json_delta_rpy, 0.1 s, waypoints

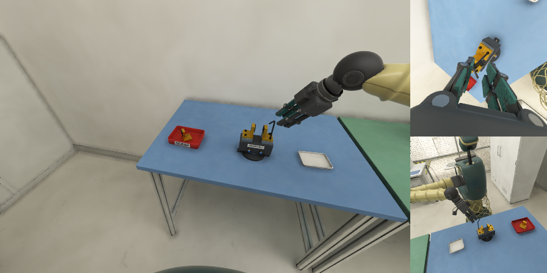R 662 -226 231, 41 34 -85, -90 0 -44, 28. Base. Camera 135 8 550, 78 8 -63, 10 -99 0

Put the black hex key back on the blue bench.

{"arm": {"position": {"x": -1.5, "y": -3.2, "z": -1.6}, "rotation": {"roll": -4.4, "pitch": -6.9, "yaw": 11.8}}, "base": {"forward": -0.1, "left": 0.0, "turn_left": 0.0}}
